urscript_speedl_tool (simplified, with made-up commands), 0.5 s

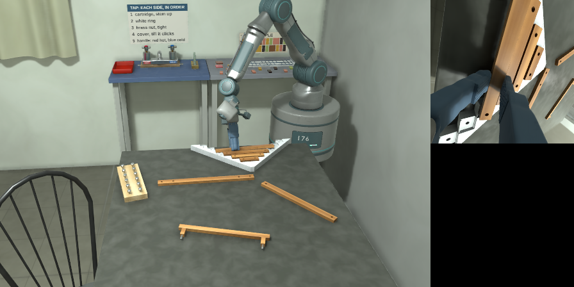R 82 794 1480, 10 85 -53, 11 -53 -84, 21. Base. Camera 1584, 0 46 89, 100 0 0

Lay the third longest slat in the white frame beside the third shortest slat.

speedl(in_tool([0.002, -0.006, 0.001, -0.01, -0.03, -0.02]), a=5)
rq_move(255)
set_base([0.000, 0.000, 0.000])
